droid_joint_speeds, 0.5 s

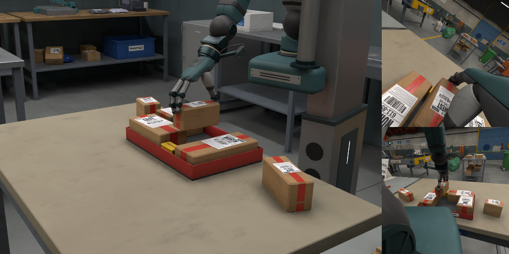R joints -87 25 122 -7 14, 66 533 1000, -14 8 -99, 25 97 4, 96, tips 16 -18 120, 21 111 121, 4 110 123. Torso joints 702. Base. Camera -723 1475 1358, 62 -72 -32, -76 -65 1

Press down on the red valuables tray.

[-0.01, 0.10, -0.02, -0.08, 0.00, 0.00, 0.000, 0.000, 0.000, 0.000, 0.000, 0.000, 0.000, 0.000, 0.000, 0.000, 0.000, 0.000, 0.000]
